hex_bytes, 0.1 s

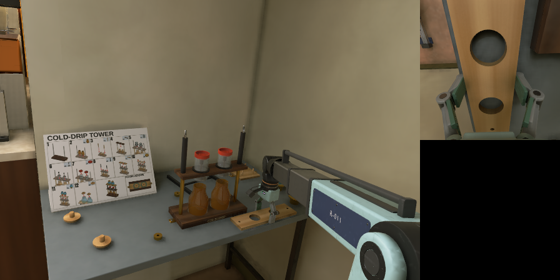R 284 665 1077, 0 100 0, -51 0 86, 75. Camera 1433, 3 32 95, 100 -9 0

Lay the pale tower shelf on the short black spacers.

8017FF77280080080058C
